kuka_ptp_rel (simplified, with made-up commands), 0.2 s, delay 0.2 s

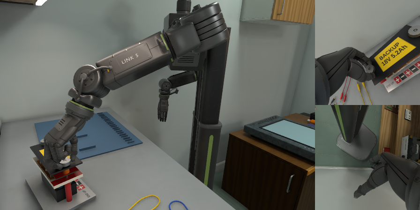R joints -58 10 -3 132 3 -72 -74, 86 -249 804, -5 -60 -80, 10 79 -60, 81, tips 13 -10 103, 18 89 104, 3 90 105, -11 90 102, -24 88 86. L joints 38 95 -64 95 60 -43 60, 409 586 991, -8 -5 -100, -76 -64 9, 21, tips 13 -22 105, 20 -56 106, 6 -55 106, -8 -34 55, -18 -33 50. Torso joints 840. Base. Camera 220 1046 1285, -6 -95 -31, -100 5 3

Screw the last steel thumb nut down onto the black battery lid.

L: PTP_REL {A1 0.33, A2 -0.83, A3 0.42, A4 0.53, A5 -2.61, A6 -4.23, A7 7.92}
L: GRIP(2.6)
L: SET_thumb({thumb_x 2.9, thumb_y -22.1, thumb_z -8.8})
L: SET_index({index_x -1.7, index_y 8.7, index_z -3.6})
L: SET_middle({middle_x -1.0, middle_y 10.5, middle_z -4.3})
L: SET_ring({ring_x 0.0, ring_y 0.3, ring_z -1.4})
L: SET_little({little_x 0.8, little_y -0.4, little_z -1.6})
